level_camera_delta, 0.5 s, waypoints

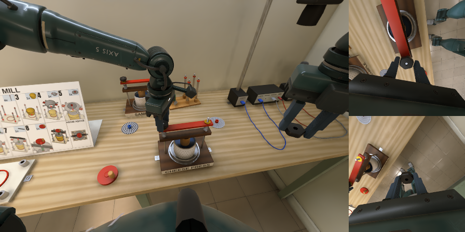R 260 213 199, 0 100 0, 87 0 -49, 34. L -39 332 329, 0 100 0, -33 0 -94, 38. Base. Head 5 42. Camera 545, 0 67 74, 100 0 0

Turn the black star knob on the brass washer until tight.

R500500500500500500496 L501500501499513500493 B500500500 E499500
